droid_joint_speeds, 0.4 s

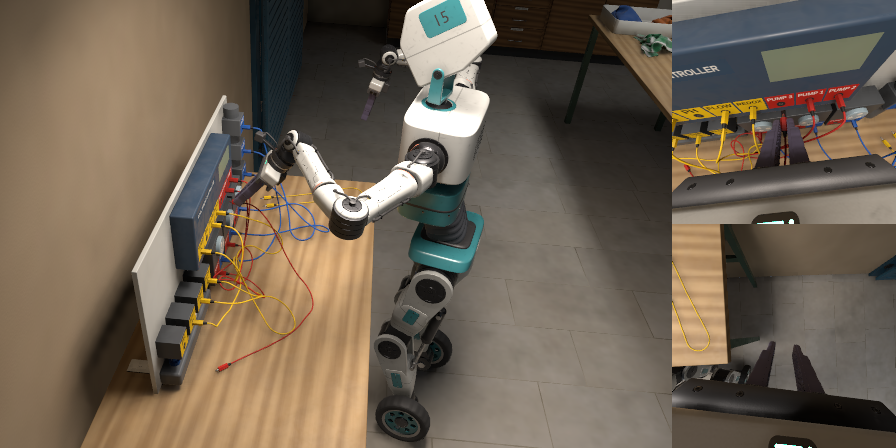R joints 132 90 -127 114 -92 81 -161, 415 -439 191, 25 2 -97, 10 -100 0, 32. L joints 87 74 -78 120 59 -80 63, 530 381 262, 61 18 -77, 29 -96 0, 12. Torso joints 389. Base. Camera -196 1679 1274, 25 -76 -59, -93 -35 6

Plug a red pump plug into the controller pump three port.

[0.00, 0.00, 0.00, 0.00, 0.00, 0.00, 0.00, 0.75, -0.01, -0.03, 0.00, -0.06, -0.01, 0.02, -0.02, 1.00, 0.000, 0.000, 0.000, 0.000]
